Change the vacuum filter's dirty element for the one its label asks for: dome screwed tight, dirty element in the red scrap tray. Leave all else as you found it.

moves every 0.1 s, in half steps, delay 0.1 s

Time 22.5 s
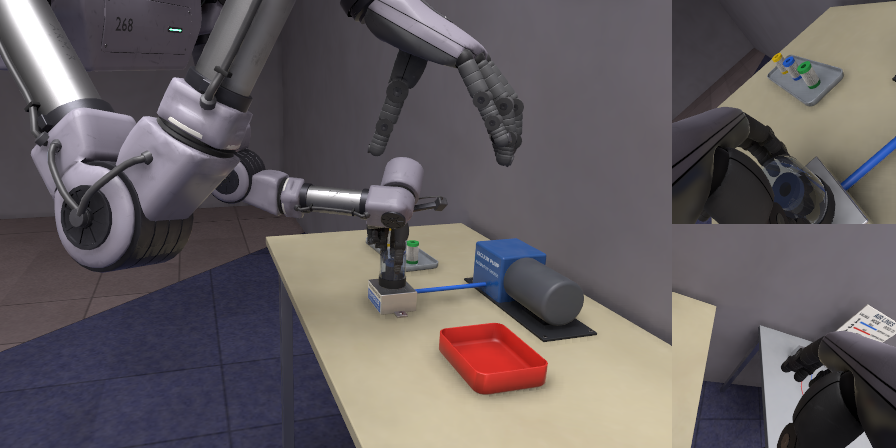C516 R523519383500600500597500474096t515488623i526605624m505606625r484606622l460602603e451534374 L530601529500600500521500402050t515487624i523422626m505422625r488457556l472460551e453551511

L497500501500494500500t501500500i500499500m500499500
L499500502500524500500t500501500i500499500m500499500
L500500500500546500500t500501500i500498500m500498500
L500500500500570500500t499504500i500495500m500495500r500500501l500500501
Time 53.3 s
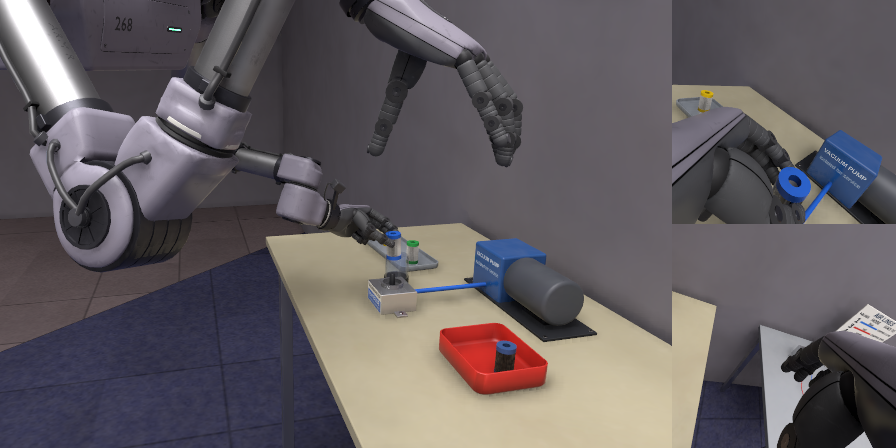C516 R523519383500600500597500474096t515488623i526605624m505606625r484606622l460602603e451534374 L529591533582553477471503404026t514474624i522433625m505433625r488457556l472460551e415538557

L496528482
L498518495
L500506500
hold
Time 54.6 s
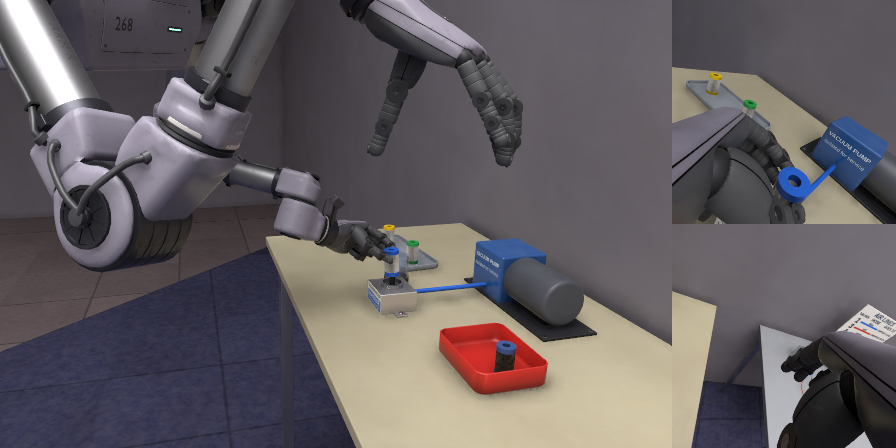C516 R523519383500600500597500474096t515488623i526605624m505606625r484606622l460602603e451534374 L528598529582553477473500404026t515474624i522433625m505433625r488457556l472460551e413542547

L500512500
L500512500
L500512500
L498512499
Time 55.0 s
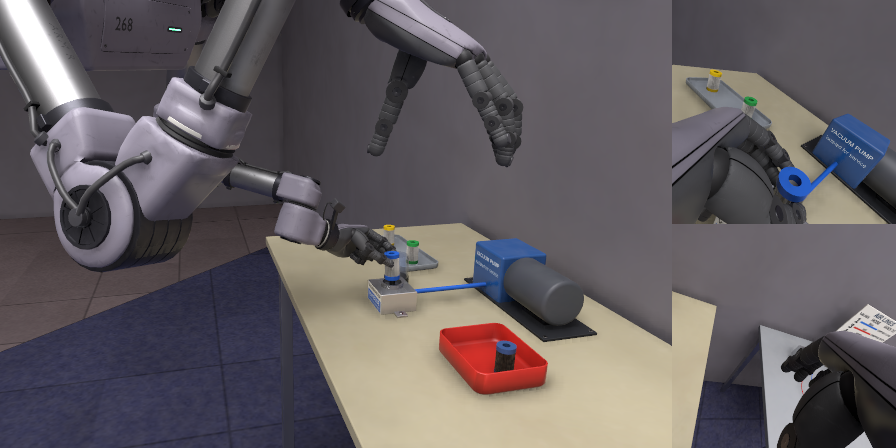C516 R523519383500600500597500474096t515488623i526605624m505606625r484606622l460602603e451534374 L528600530582553477473500404026t515474624i522433625m505433625r488457556l472460551e413543546

L500512500
L500512500
L498512499t501485496i499508498m500507497
L498508499t500494499i500503499m500503499
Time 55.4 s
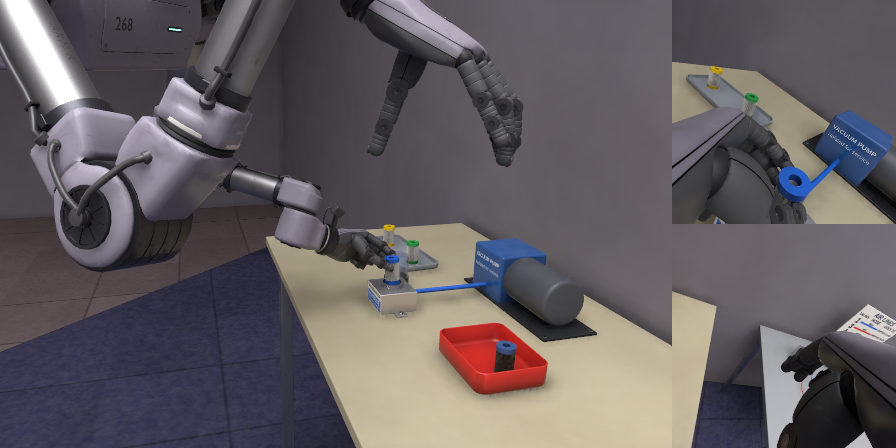C516 R523519383500600500597500474096t515488623i526605624m505606625r484606622l460602603e451534374 L528603529582553477473500404026t516474624i522433625m505433625r488457556l472460551e413544544

L497506501t500501500i500499500m500499500
hold
Li500499500m500499500
Lt500501500m500499500
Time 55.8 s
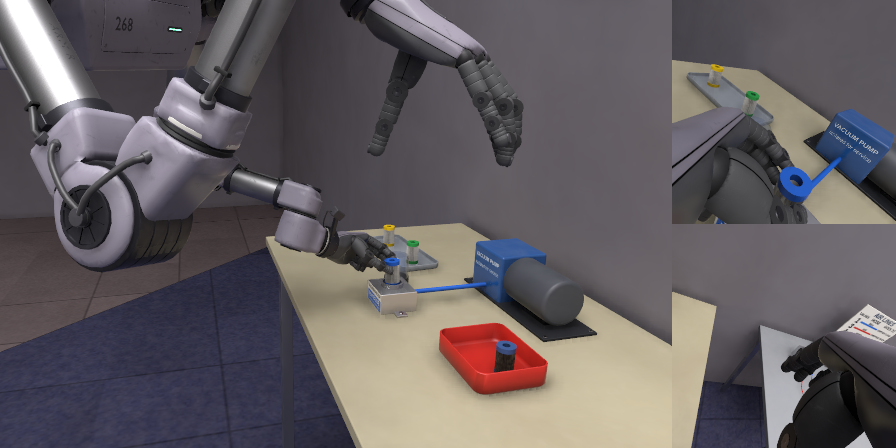C516 R523519383500600500597500474096t515488623i526605624m505606625r484606622l460602603e451534374 L528604530582553477473500404029t516476624i522432625m505432625r488457556l472460551e414544544

L500500500t500502500i500498500m500498500
Lt500506500i501494500m500494500r500501502l500501502
Lt500508500i501491500m500491500r500501505l501502505
Lt500508500i501492500m500491500r500501505l501503506
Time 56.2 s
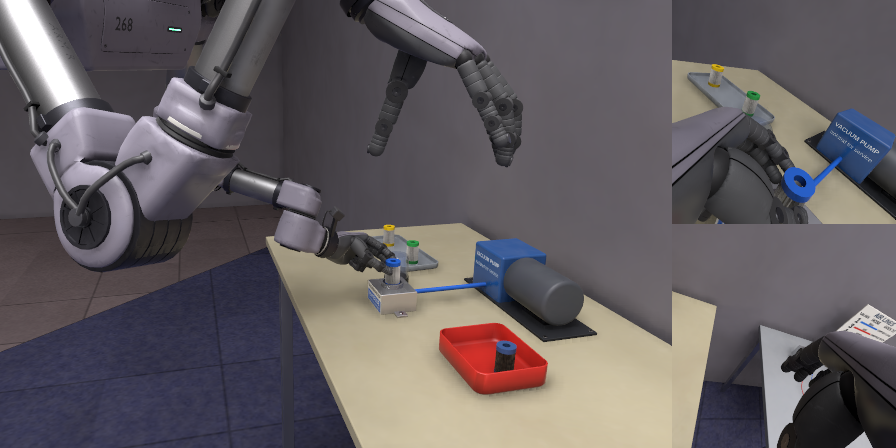C516 R523519383500600500597500474096t515488623i526605624m505606625r484606622l460602603e451534374 L528604530582553477473500404034t516478624i523429625m505430625r488457556l472460551e413544544

Lr500501505l500502505
Li500498500r500501505l500500504
L497494501r500501504
L488474504r500501503l500500502
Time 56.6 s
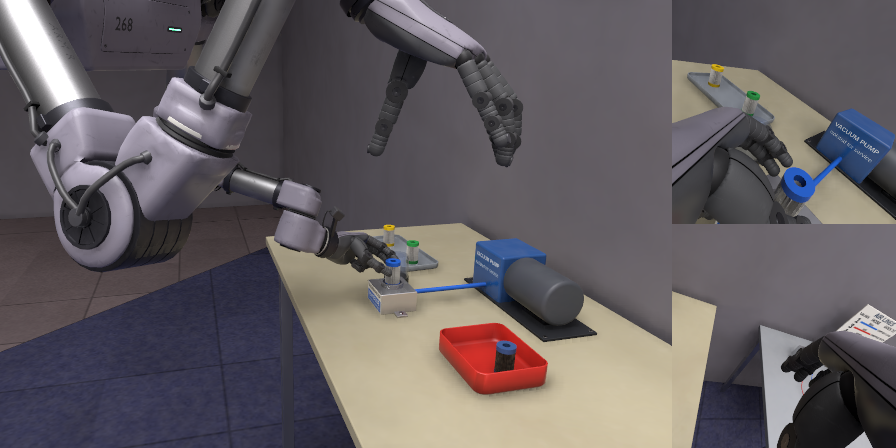C516 R523519383500600500597500474096t515488623i526605624m505606625r484606622l460602603e451534374 L528604530582553477473500404049t515485624i523421625m505421625r489459563l473463558e413544544

L478460507503504497500
L478462509506516489500
L484472509511528483500t500502500i500497500m500498500
L489474513517542478500t500506500i501494500m500494500
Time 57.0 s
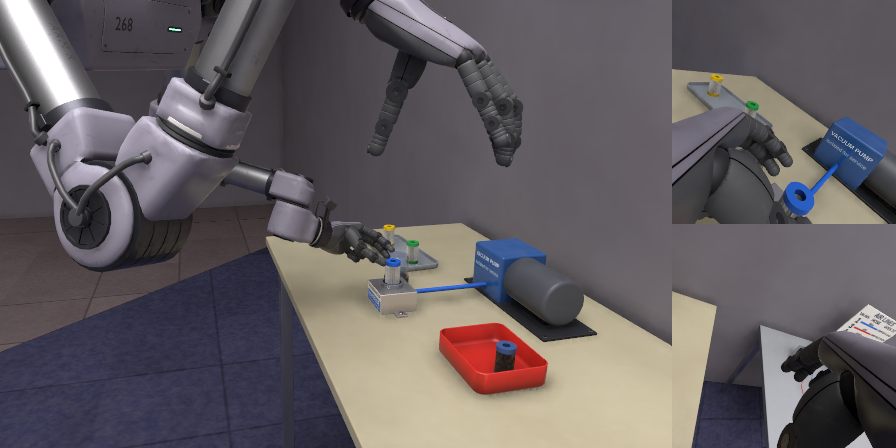C516 R523519383500600501597500474096t515488623i526605624m505606625r484606622l460602603e451534374 L524598531582551475469503405050t515486624i523421625m505421625r489460566l473463560e409540549

L490474515520554480500t500509500i501491500m500491500
L492476521524558488500t500510500i501490500m500490500
L498480523526556495500
L502482522529556498500
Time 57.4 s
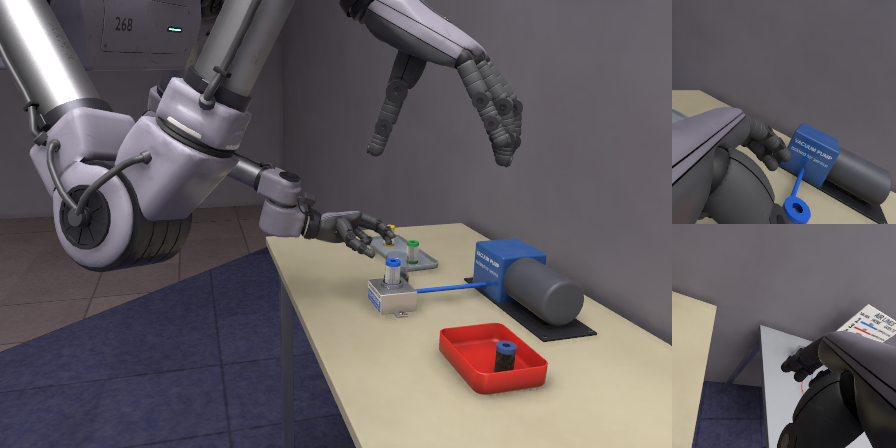C516 R523519383500600501597500474096t515488623i526605624m505606625r484606622l460602603e451534374 L522592533576546454440520422067t515494624i524412625m505412625r489460566l473463560e407532561

L506486524529556502500
L510488525532556506500
L514490525533552508500
L515492523534552513500
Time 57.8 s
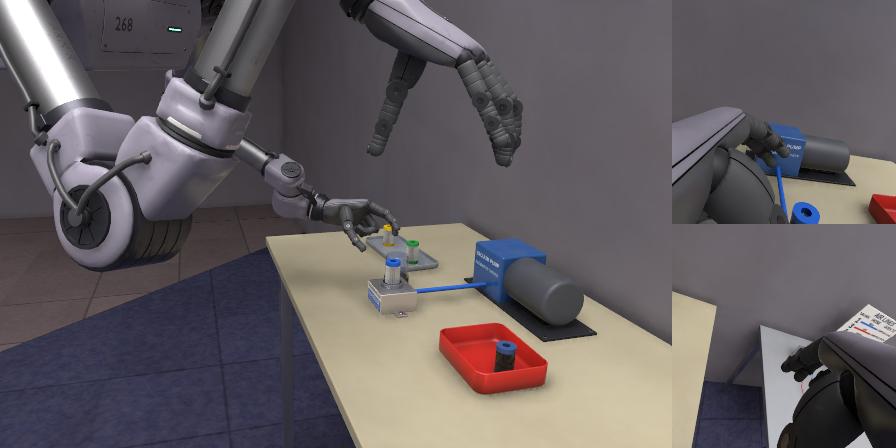C516 R523519383500600501597500474096t515488623i526605624m505606625r484606622l460602603e451534374 L522590537553558438415531457074t515498624i525409625m505409625r489460566l473463560e415521577

L517494523535548515500e558450551
L519496529538546518500e569444549
L520498527540540519500
L520498527537532520500
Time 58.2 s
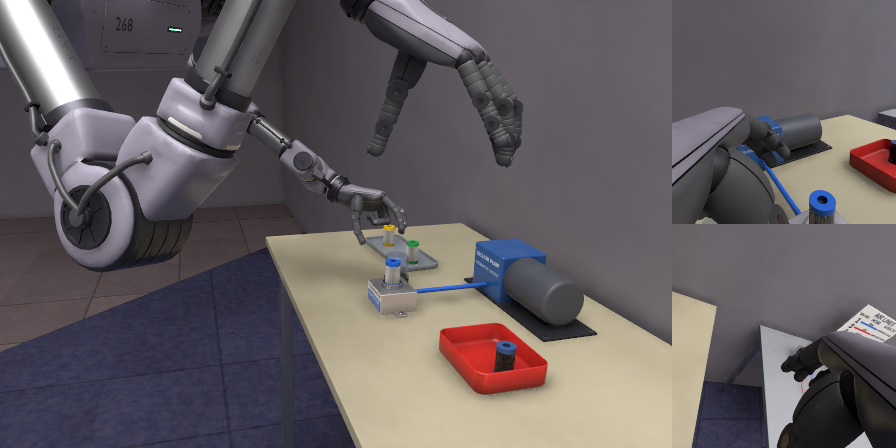C516 R523519383500600500597500474096t515488623i526605624m505606625r484606622l460602603e451534374 L524589542524578442404528497074t515498624i525409625m505409625r489460566l473463560e427510589

L517500523533520519500
L517502523536512518500
L522502532541500517500
L523504536545486517500
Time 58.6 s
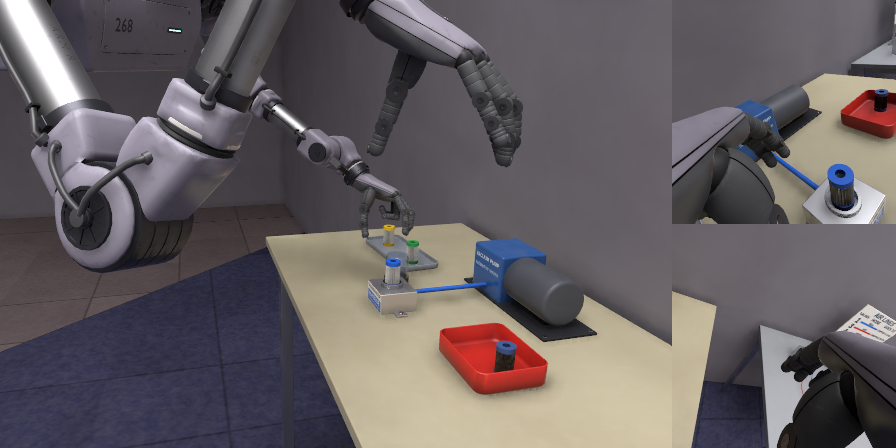C516 R523519383500600500597500474096t515488623i526605624m505606625r484606622l460602603e452534374 L527590548503592462403512519074t515498624i525409625m505409625r489460566l473463560e436505592

L524508539542468514500
L521514536533452508500
L514522526525442503500
L510526519519440501500
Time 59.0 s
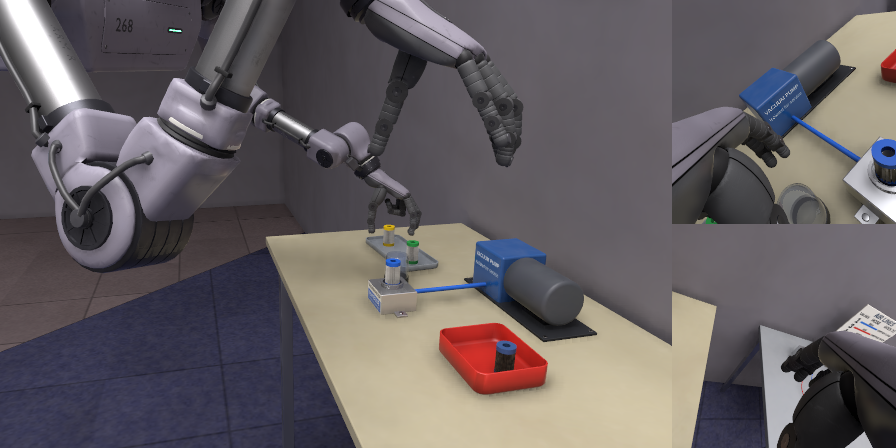C516 R523519383500600500597500474096t515488623i526605624m505606625r484606622l460602603e452534374 L532592557498599488400498501074t515498624i525409625m505409625r489460566l473463560e434516586

L505528508513444500500
L503526503509450499500
L500522500506462500500
L501516498504474500500
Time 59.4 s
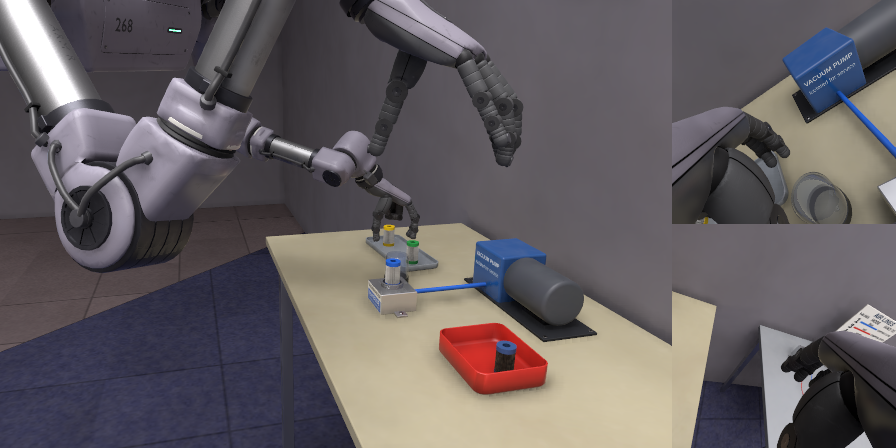C516 R523519383500600500597500474096t515488623i526605624m505606625r484606622l460602603e452534374 L533596561500600498408499462074t515498624i525409625m505409625r489460566l473463560e431533570

L501508498502486501500
hold
hold
L507522498t500498500i500501500m500501500
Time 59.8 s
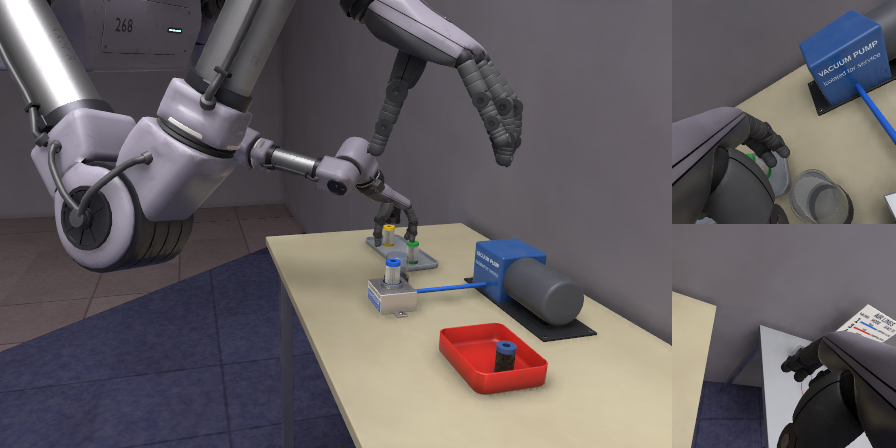C516 R523519383500600500597500474096t515488623i526605624m505606625r484606622l460602603e452534374 L533598560500600500413500450074t515498624i525409625m505409625r489460566l473463560e432538564

L512544496t500499500
L510558495t500495500i500503500m500503500l500500499
L505558498t500499500i500501500m500501500l500500499
L500552500t500496500i500504500m500504500l500499500
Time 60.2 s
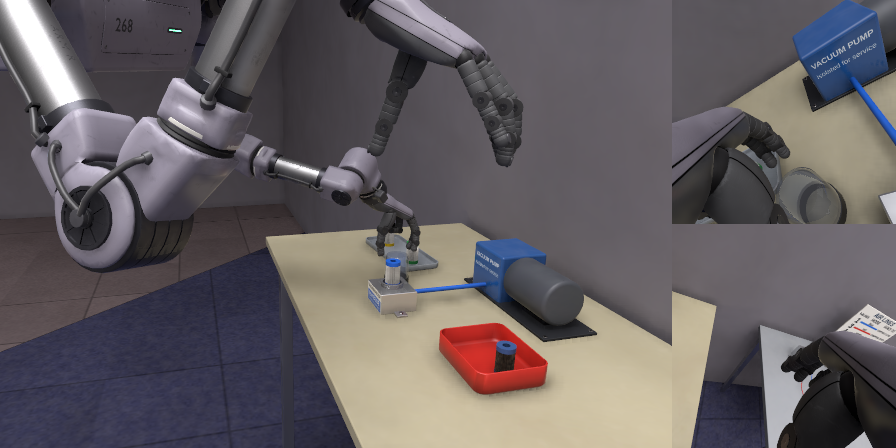C516 R523519383500600500596500474096t515488623i526605624m505606625r484606622l460602603e452534374 L535606560499600500413499451071t515496624i524410625m505410625r489460566l473463560e434541558

L501538498t500494500i499507500m500507500l500500501
L500520500t500490500i499510500m500510500
Lt500489500i499511500m500511500
Lt500497500i500501500m500501500l500500499
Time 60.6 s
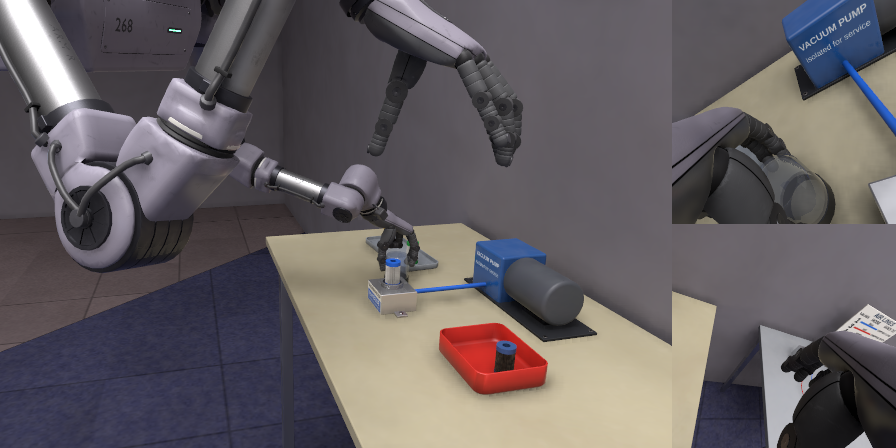C516 R523519383500600500597500474096t515488623i526605624m505606625r484606622l460602603e452534374 L535614560500600500413499451057t515489624i524417625m505417625r489460566l473462560e435544553

Lt500493499i500503499m500502499r500500498l500500498
Lt500487498i500505499m500504498r500500497l500500497
Lt500487498i499507499m500506498
L500496500t501486498i499509500m500508499r500500497l500500498
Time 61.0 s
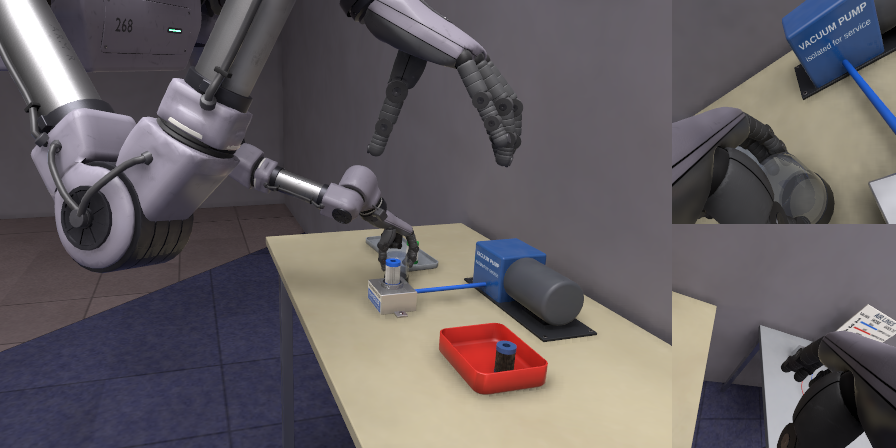C516 R523519383500600500597500474096t515488623i526605624m505606625r484606622l460602603e452534374 L535614560500600500413500451050t515485624i524420625m505420625r489460563l473462558e435544553

L500476500503498499500r500500497l500500498
L501452498505496498500l500500498
L500426496510490495500r500500497l500500498
L498408489514482492500
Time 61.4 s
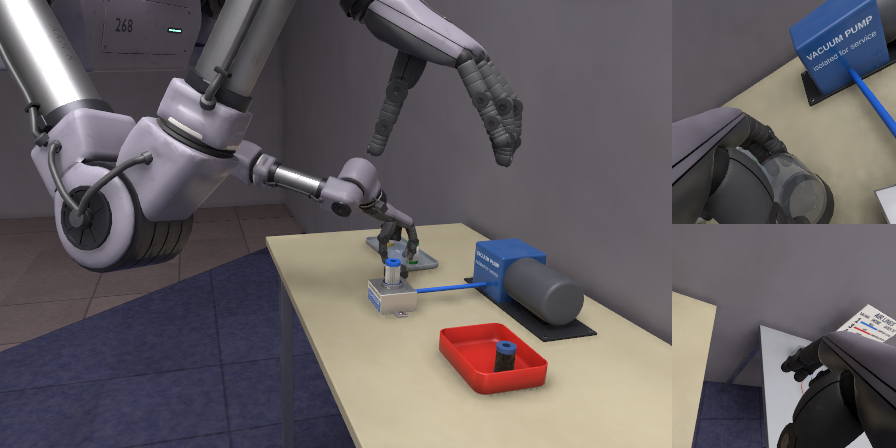C516 R523519383500600501597500474096t515488623i526605624m505606625r484606622l460602603e452534374 L535607560501600502414502449049t515485624i523420626m505421625r489460560l473462555e434543555

L493402472509472486500r500499497l500499498
L488412451501464485500
L484432428492456488500
L483450413485450490500t502486498r500499499l500499498
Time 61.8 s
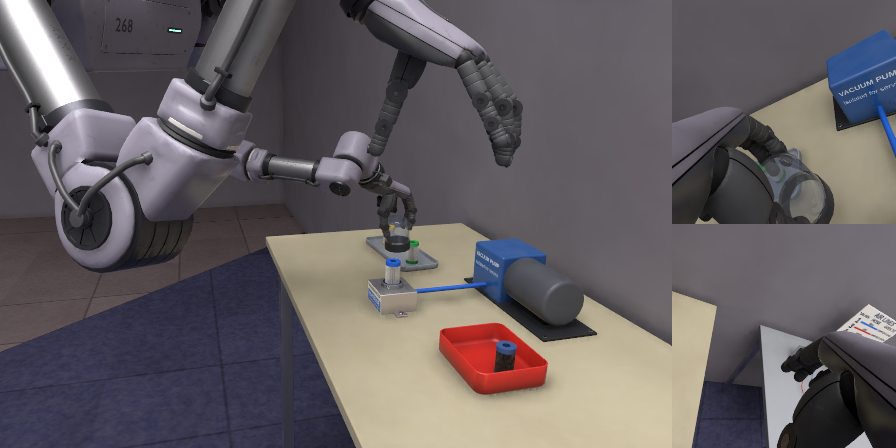C516 R523519383500600500597500474096t515488623i526605624m505606625r484606622l460602603e452534374 L534588553509599508428512432049t515485624i523421626m505421625r488459557l473462553e431545552

L484466406479446494500
L483480408478446500500
L488500423486452510500
L493522444496462516500
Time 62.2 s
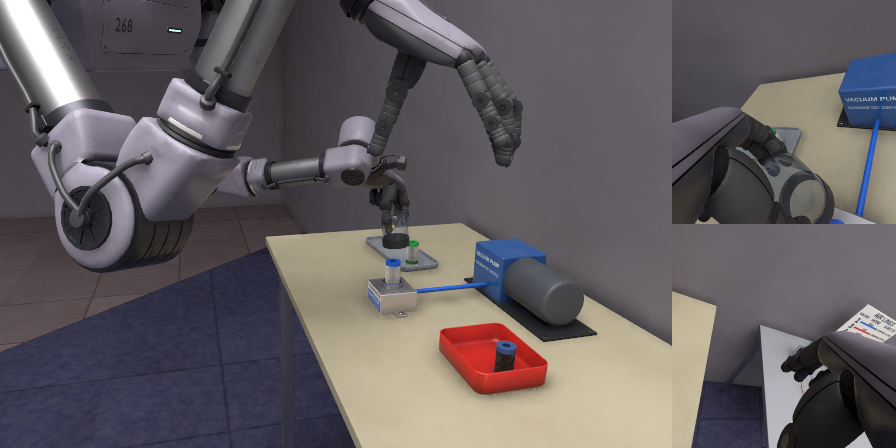C516 R523519383500600500597500474096t515488623i526605624m505606625r484606622l460602603e452534374 L530582534511599498458502409049t516485624i523420626m505421625r488458556l472461551e434552526

L499532470502474518500
L501538485503484514500
L501546498503494510500
L500554500
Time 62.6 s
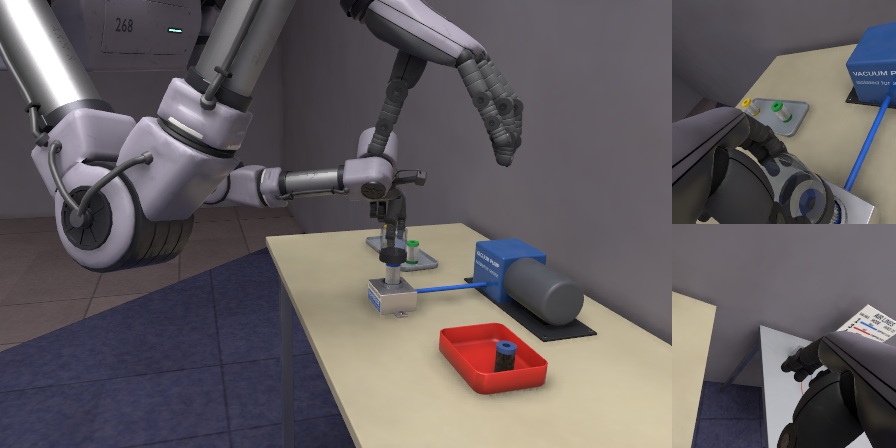C516 R523519383500600500597500474096t515488623i526605624m505606625r484606622l460602603e452534374 L529589529501600500473500404049t516485624i523420626m505421625r488458556l472461551e441553513

L500550500
L500536500
L500518500
hold
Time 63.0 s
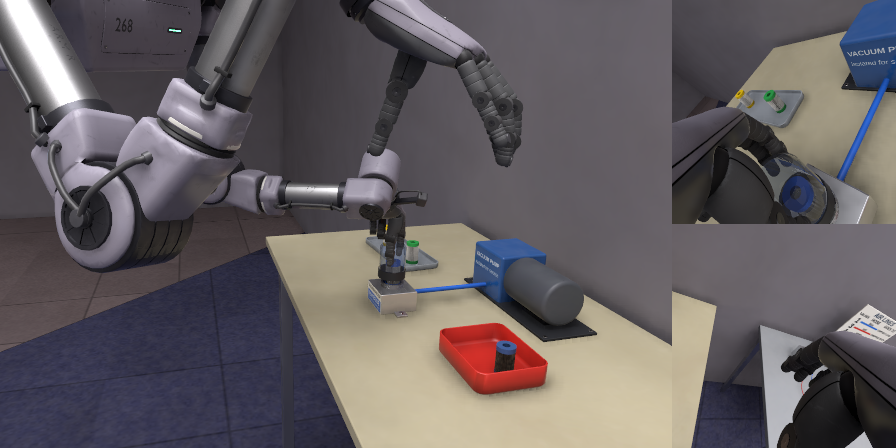C516 R523519383500600500597500474096t515488623i526605624m505606625r484606622l460602603e452534374 L529598529499600500473500404049t516485624i523420626m505421625r488458556l472461551e441553513

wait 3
L500502500
L501506498
L503510497
L503510497
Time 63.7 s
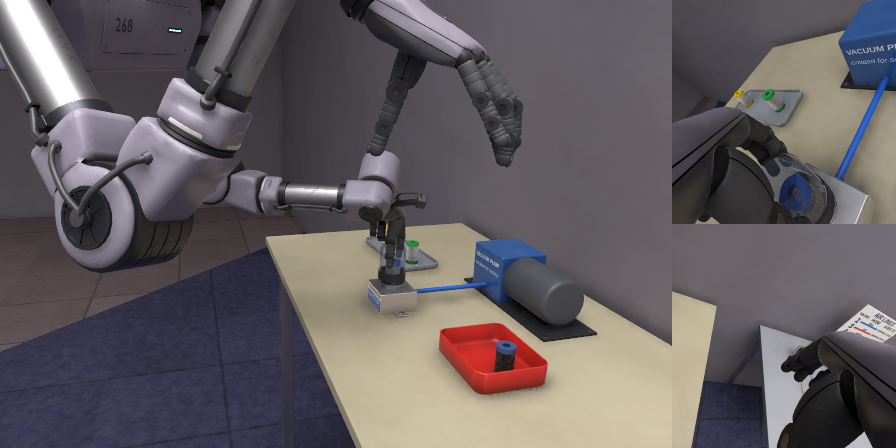C516 R523519383500600500597500474096t515488623i526605624m505606625r484606622l460602603e452534374 L529599529500600500473500404049t516485624i523420626m505421625r488458556l472461551e441553513

L503510499
L500508500
L500508500
hold
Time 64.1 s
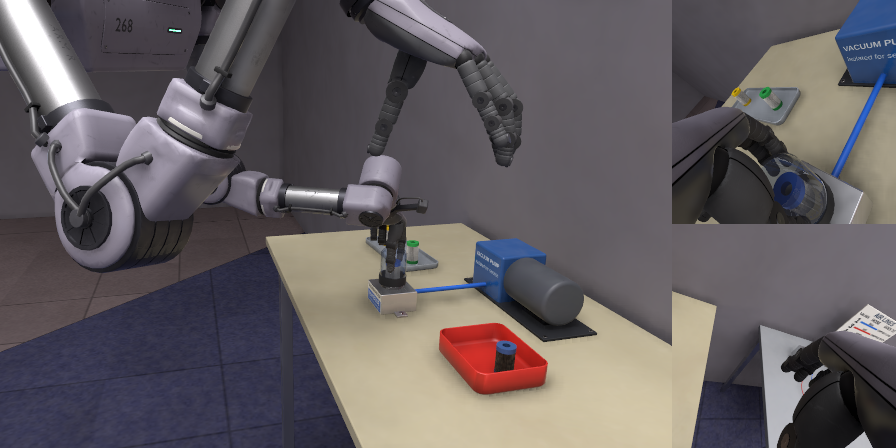C516 R523519383500600500597500474096t515488623i526605624m505606625r484606622l460602603e452534374 L530601529500600500473500404049t516485624i523420626m505421625r488458556l472461551e442553513

hold
L500502500500524500500
L500502500500550500500
L499502502498578499500
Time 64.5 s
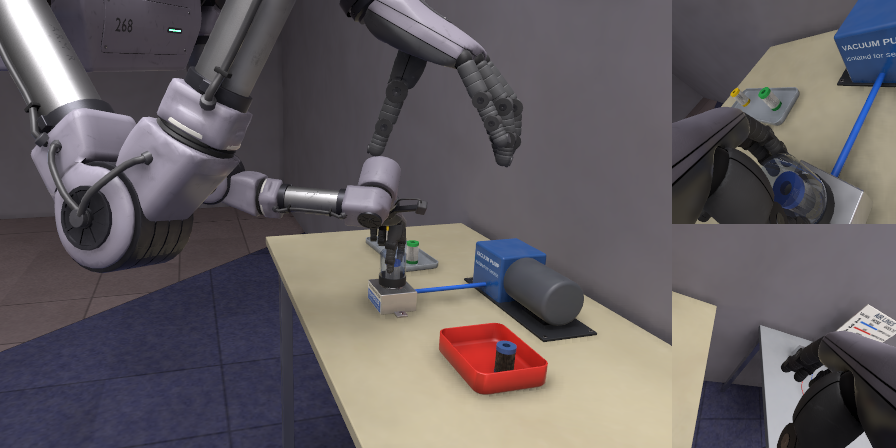C516 R523519383500600500597500474096t515488623i526605624m505606625r484606622l460602603e452534374 L530601529500600500468500405049t515485624i523421626m505421625r488458556l472461551e440553513

L499502502498598499500
L497502501500610500500
L497502501500610500500
L497502501498612499500
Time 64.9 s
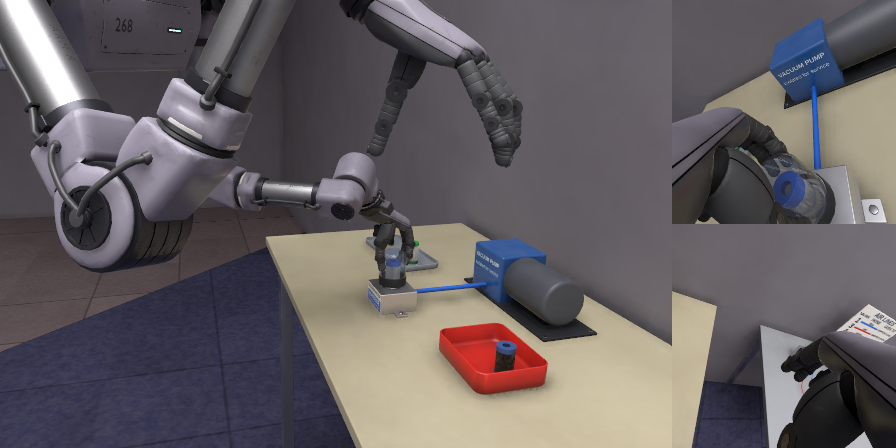C516 R523519383500600501597500474096t515488623i526605624m505606625r484606622l460602603e452534374 L530601529499600500419500442049t516486624i523421626m505422625r488458556l472461551e428552525

L497502501498612499500
L497502501498614499500
L498502499498612499500t499485498m500506499r500499499l500499499
L497502501497612501500
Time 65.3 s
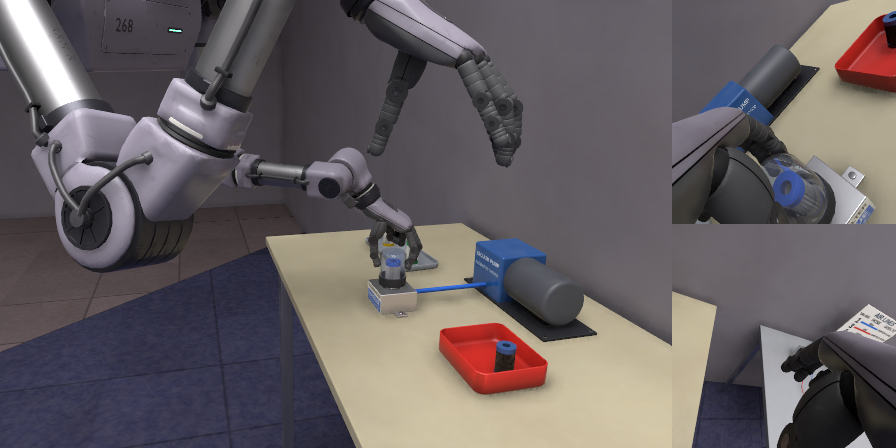C516 R523519383500600501597500474096t515488623i526605624m505606625r484606622l460602603e452534374 L530601529500600501401500516049t516485624i523421626m505422625r488458556l472461551e426545548

L497502501499612502500
L497502501499612502500
L497502501499612502500
L497502501497610501500
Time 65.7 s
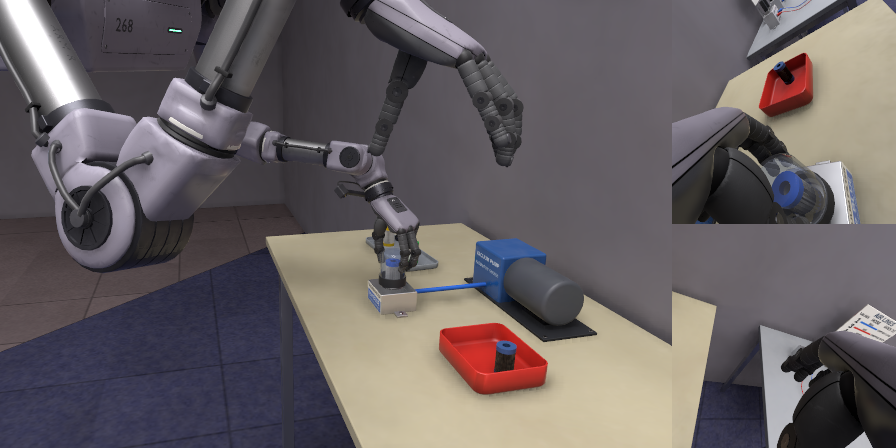C516 R523519383500600500597500474096t515488623i526605624m505606625r484606622l460602603e452534374 L530601529500600501441499581049t515485624i523421626m505421625r488457555l472460550e439536566

L499502502497612501500
L499502502499612502500
L498502499501606503500t502489499i500506499m500505499
L498502499501588503500t501496500i500502500m500502500
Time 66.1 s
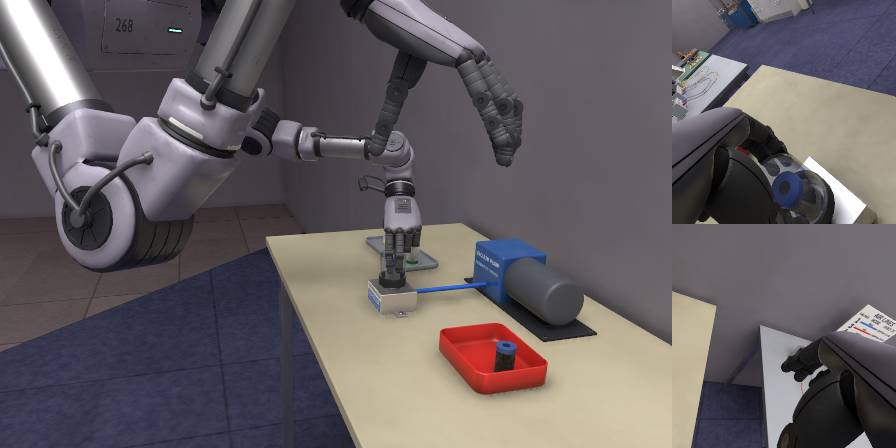C516 R523519383500600500597500474096t515488623i526605624m505606625r484606622l460602603e452534374 L530601529501600500514500599049t514485624i523421626m505421625r488457555l472460550e457538560

L498502499501564503500t500501500i500499500m500499500
L497502501501530503500
L498502499501500503500t499500500i500499500m500499500
L497500501502470501500t499500500i500499500m500499500
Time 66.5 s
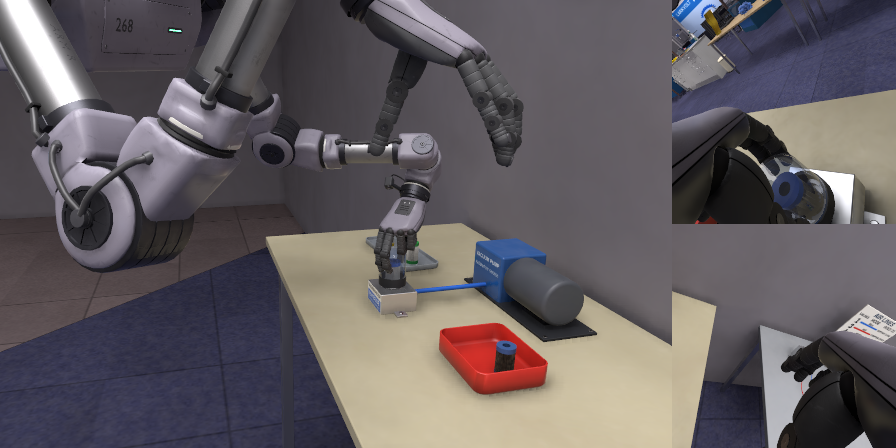C516 R523519383500600500597500474096t515488623i526605624m505606625r484606622l460602603e452534374 L530602529501600500556500583053t515487624i524419626m505420625r488457555l472460550e467541549

L500500500500448500500t500502500i500497500m500497500
L497502501500424500500t501505500i500496500m500496500r500501503l500501503
L500502500500406500500r500501505l500501504
L498500499498396499500t501502500m500498500r500501505l500501504
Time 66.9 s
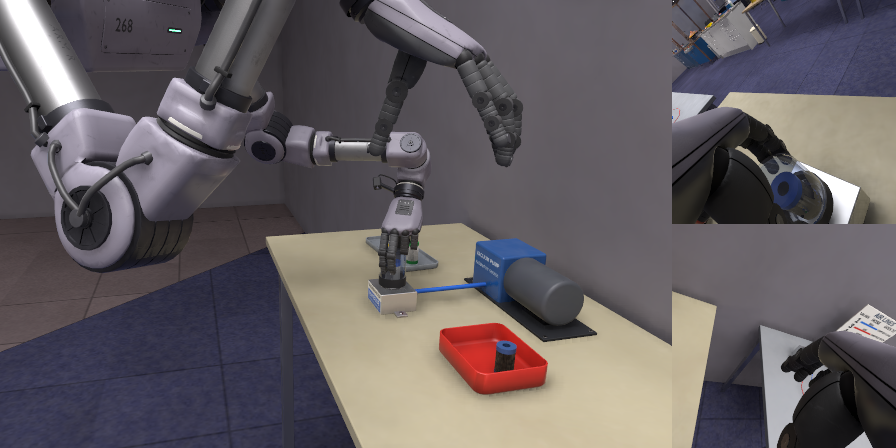C516 R523519383500600501597500474096t515488623i526605624m505606625r484606622l460602603e452534374 L530602529500600501526499597057t514489624i524417626m505417625r488457556l472460551e461539557

L498498499499394497500r500501505l500501505
L498498499499394497500r500501505l500501504
L499500497499392497500r500501505l500501504
L501500498499392497500r500501503
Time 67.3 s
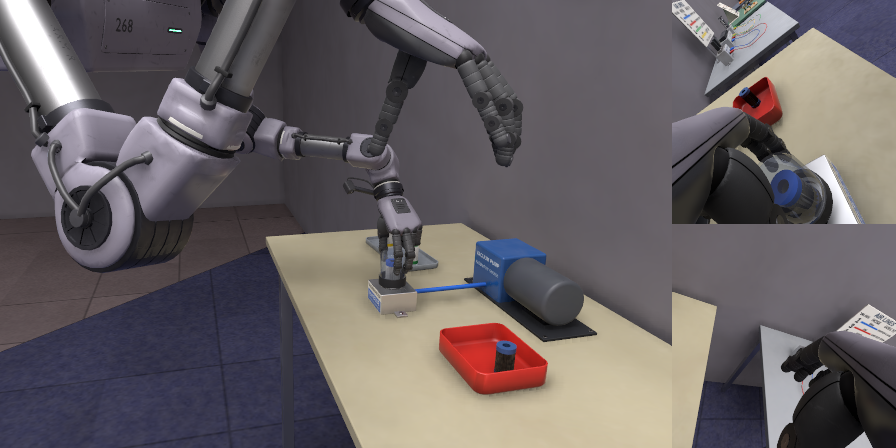C516 R523519383500600501597500474096t515488623i526605624m505606625r484606622l460602603e452534374 L529602529499600501455498589061t515491624i524415626m505415625r489459563l473462557e444536566

L501500498499390497500
L501498498501392496500
L499500497501394496500
L501500498501392498500
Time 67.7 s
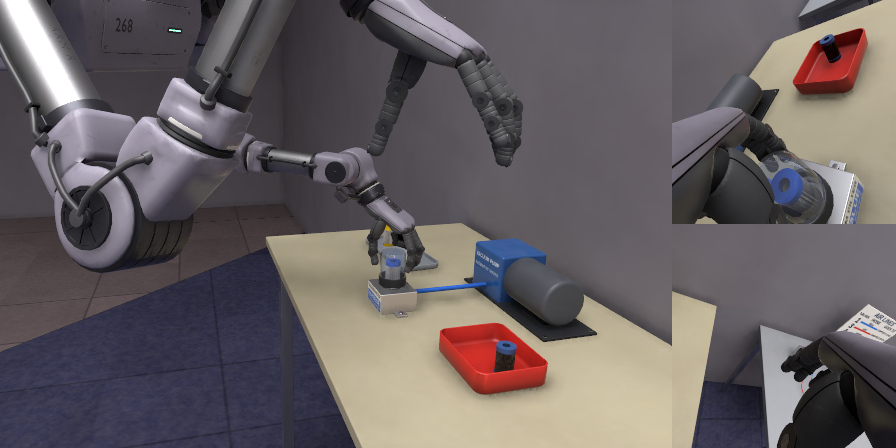C516 R523519383500600501597500474096t515488623i526605624m505606625r484606622l460602603e452534374 L529602529499600500406499534061t515491624i524415626m505415625r489460566l473462559e429543555

L501500498503390499500
L503498499503392499500
L501498498503392499500
L500500500502392501500
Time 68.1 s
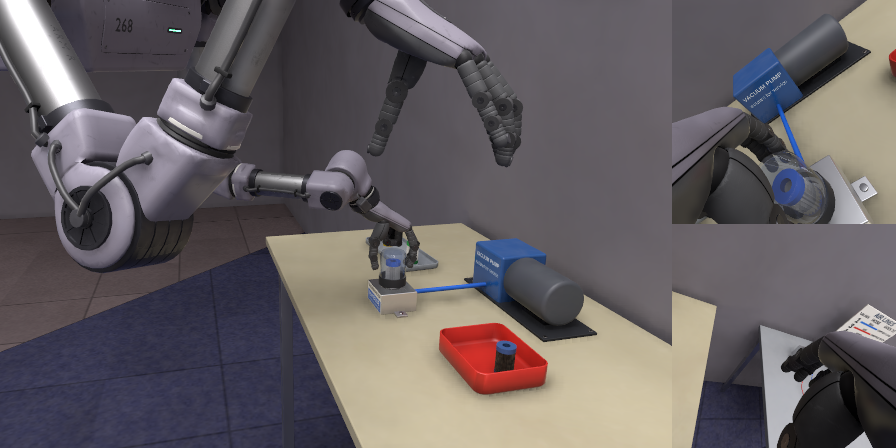C516 R523519383500600500597500474096t515488623i526605624m505606625r484606622l460602603e452534374 L529602529499600499408499460061t515491624i524415626m505415625r489460566l473462559e426550532

L501500498502394501500
L503498499504394501500
L503498499504394501500t500498500i500501500m500502500
L503498499502392501500t500495500i500504500m500505500
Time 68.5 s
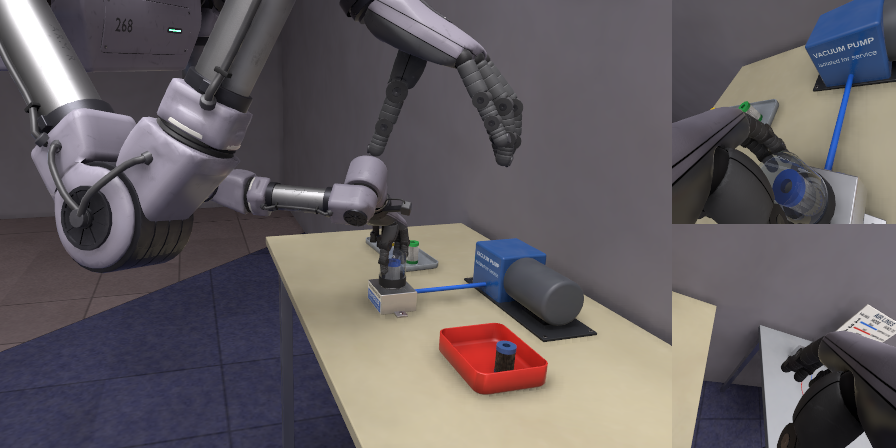C516 R523519383500600500597500474096t515488623i526605624m505606625r484606622l460602603e452534374 L529602529500600499460499409061t515491624i524415626m505415625r489460566l473462559e437553516

L501498498502398501500t500495500
L500498500501426503500t500495500i500505500m500505500
L500498500501458503500t500501500i500505500m500505500
L499500502501496503500t500501500i500505500m500501500
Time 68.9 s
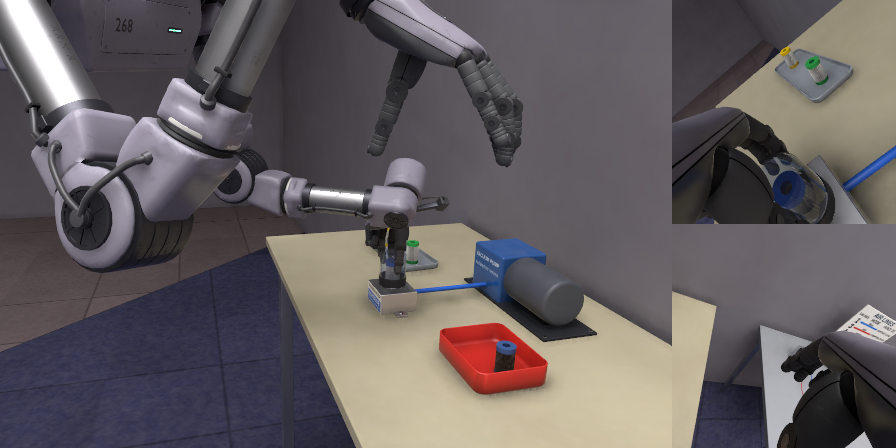C516 R523519383500600500597500474096t515488623i526605624m505606625r484606622l460602603e452534374 L529602529501600500525499403053t515487624i524419626m505420625r489460566l473462559e454552511

L500500500500526500500t501494500i500501500m500502500
L500500500500564500500t501487499i500502499m500503499r500500497l500500498
L500500500500592500500t501483498i500504499m500506498
L497500501500606500500t501486498i500506499r500500497l500500497
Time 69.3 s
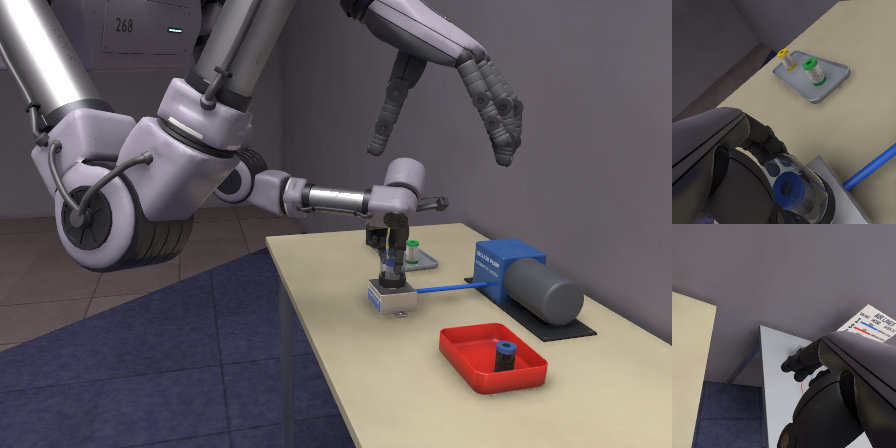C516 R523519383500600500597500474096t515488623i526605624m505606625r484606622l460602603e452534374 L530602529500600500511500401051t515487624i523421626m505422625r489460565l473462559e451552511

L499500502500606500500t501485498i499508499m500508498r500500497
L499500502501610498500t500486498l500500498
L499500502501610498500r500500497l500500498
L499500502499608497500r500499497l500500498
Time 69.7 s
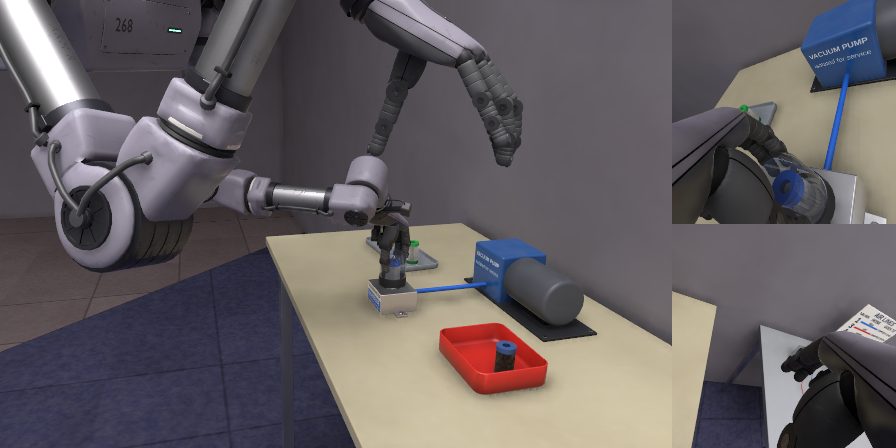C516 R523519383500600501597500474096t515488623i526605624m505606625r484606622l460602603e452534374 L529602529499600500440499420049t515485624i523421625m505422625r489460561l473462556e433553518

L500500500498608499500
L499500502498608499500r500499498l500499498
L498500499498606499500
L497500501498608499500r500499498l500499498
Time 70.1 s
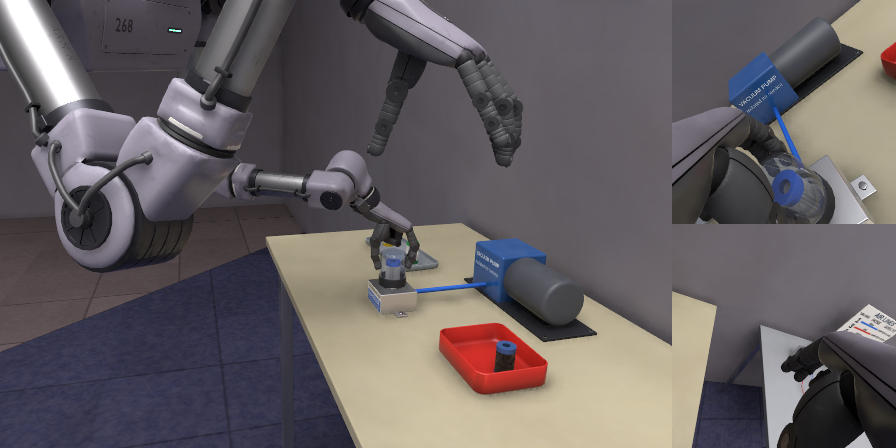C516 R523519383500600501597500474096t515488623i526605624m505606625r484606622l460602603e452534374 L530602529499600501402499482049t515485624i523421625m505422625r488459558l473462554e425549537

L497500501498608499500
L497500501497610501500
L497500501497610501500r500499499l500499499
L497500501497610501500
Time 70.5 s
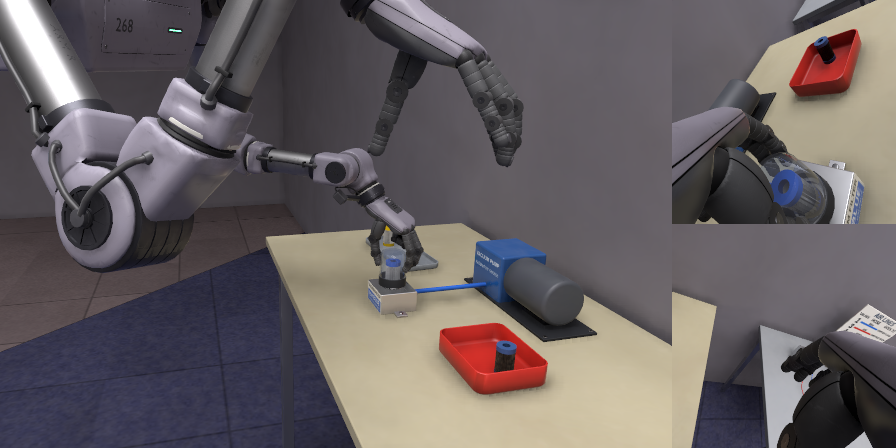C516 R523519383500600500597500474096t515488623i526605624m505606625r484606622l460602603e452534374 L529602529500600501416500555049t514485624i523420625m505421625r488458556l473461552e432540560

L497500501499606502500
L497500501499606504500
L498500499499606504500
L497500501499610504500
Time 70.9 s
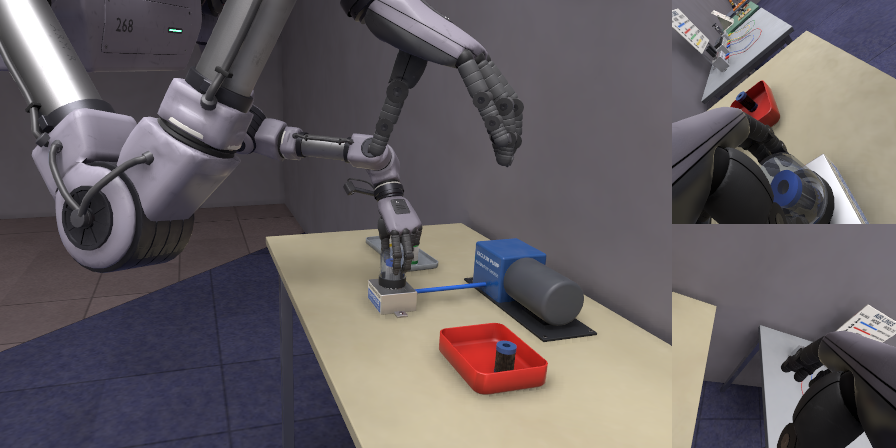C516 R523519383500600500597500474096t515488623i526605624m505606625r484606622l460602603e452534374 L530602529501600501477499597049t514485624i523420625m505421625r488457555l472460551e448536565

L497500501499606502500t501490499i500506500m500507499
L498500499499584502500t501496500i500502500m500502500
L498500499501560503500t501500500i500499500m500499500
L497500501501532503500t500500499
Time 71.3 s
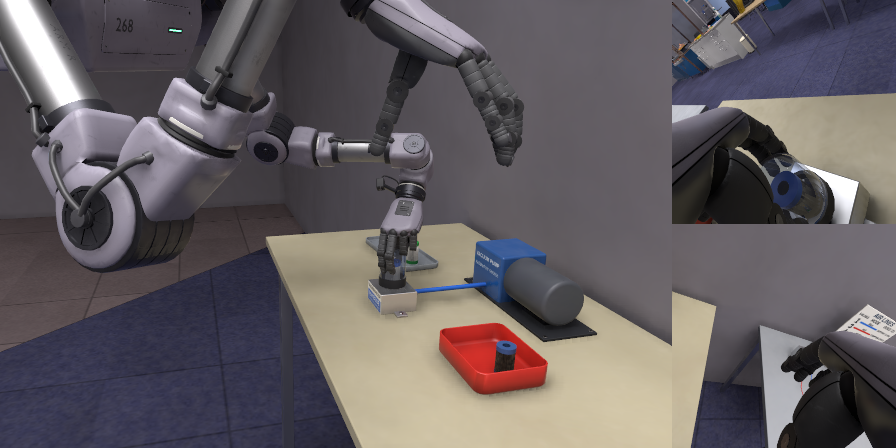C516 R523519383500600500597500474096t515488623i526605624m505606625r484606622l460602603e452534374 L530602529501600499546500589050t514486624i523421625m505421625r488457555l472460551e465540552

Lt500500499i500499500m500499500
Lt499500500i500498500m500499500
Lt500502501i500496500m500497500
Lt500504501i500496500m500495500
